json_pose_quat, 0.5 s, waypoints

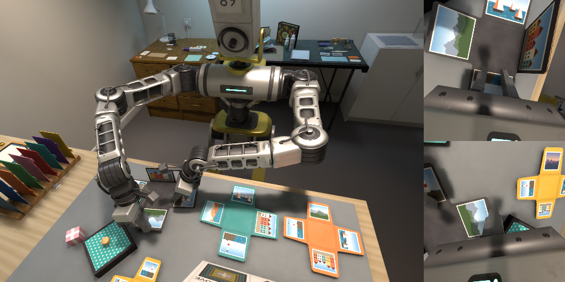R 572 -181 54, 17 20 -96, 97 16 20, 0. L 427 -152 25, 9 -50 -86, -99 -17 0, 30. Base. Camera 771 114 634, -70 -24 -68, -26 96 -7
{"right": {"position": [0.572, -0.181, 0.054], "rotation": [0.000, -0.634, -0.762, -0.134], "gripper": 0.000}, "left": {"position": [0.427, -0.152, 0.025], "rotation": [0.167, 0.737, -0.623, 0.200], "gripper": 0.030}, "base": [0.000, 0.000, 0.000]}

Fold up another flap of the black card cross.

{"right": {"position": [0.574, -0.182, 0.033], "rotation": [-0.018, -0.630, -0.761, -0.154]}, "left": {"position": [0.427, -0.152, 0.022], "rotation": [0.167, 0.737, -0.624, 0.198]}}
